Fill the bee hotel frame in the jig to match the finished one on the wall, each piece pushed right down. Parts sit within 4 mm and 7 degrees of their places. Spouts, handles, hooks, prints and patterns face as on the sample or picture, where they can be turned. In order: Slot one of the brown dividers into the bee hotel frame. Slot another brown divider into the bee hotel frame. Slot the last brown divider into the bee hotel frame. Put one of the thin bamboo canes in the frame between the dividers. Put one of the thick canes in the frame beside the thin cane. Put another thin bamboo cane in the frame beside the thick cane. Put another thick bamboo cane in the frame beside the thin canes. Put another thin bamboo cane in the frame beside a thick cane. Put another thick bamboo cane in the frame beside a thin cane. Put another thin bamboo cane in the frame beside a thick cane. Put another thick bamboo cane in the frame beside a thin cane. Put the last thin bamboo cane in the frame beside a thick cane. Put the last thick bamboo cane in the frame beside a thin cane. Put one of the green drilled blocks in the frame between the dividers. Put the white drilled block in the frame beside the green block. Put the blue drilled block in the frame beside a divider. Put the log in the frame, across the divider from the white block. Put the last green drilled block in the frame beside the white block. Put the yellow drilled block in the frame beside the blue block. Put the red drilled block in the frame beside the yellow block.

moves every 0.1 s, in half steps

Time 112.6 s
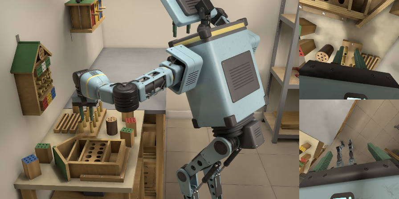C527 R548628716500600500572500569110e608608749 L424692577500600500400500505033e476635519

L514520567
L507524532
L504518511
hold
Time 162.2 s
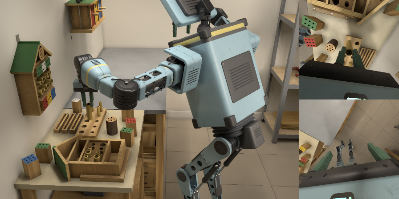C527 R548629716500600500572500569110e607609749 L426674576500600501400500505023e478633517

L536500396
L537500398e587498448
L539500396e586480455
L537500395e589478460
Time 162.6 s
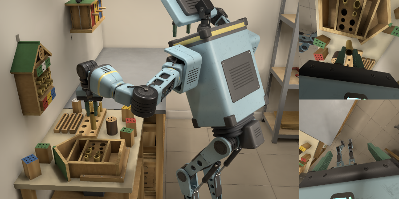C527 R547628716500600500572500569110e608608749 L435674551500600501400500505023e497633506

L535502398501500498500e585474468
L534508402e579480475
L530518413500500500500e571492482
L521528442
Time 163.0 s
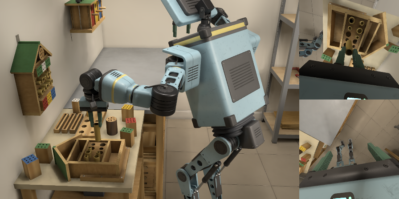C527 R548628716500600500572500569110e608608749 L442676532500600502400500505023e514630501

L509528474
L502520491
hold
hold
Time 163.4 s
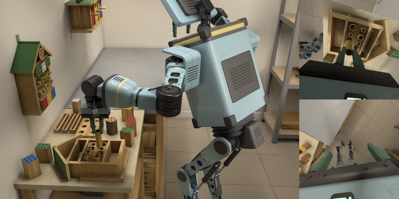C527 R548629716500600500572500569110e608608749 L444680527500600502400500505023e517630500

L500500500
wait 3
L500510500
L500522500
L500532500499502502500
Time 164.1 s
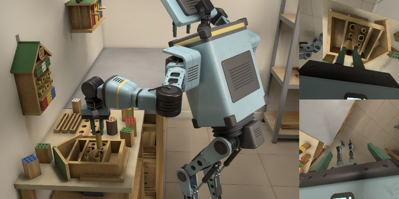C527 R548629716500600500572500569110e608608749 L444683527500600502400500505023e517630500

L501536498e503512500
L500530497499500502500e503512500
L498520499e500508500
L500510500
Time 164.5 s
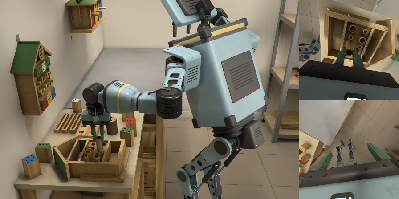C527 R548629716500600500572500569110e608608749 L444689527499600501400499505023e517632500

hold
hold
hold
L500516500
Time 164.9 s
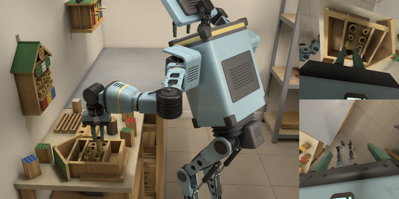C527 R548629716500600500572500569110e608608749 L444689527499600501400499505023e517632500

L500534500
L500554500
L501564498e496516502
L501556498
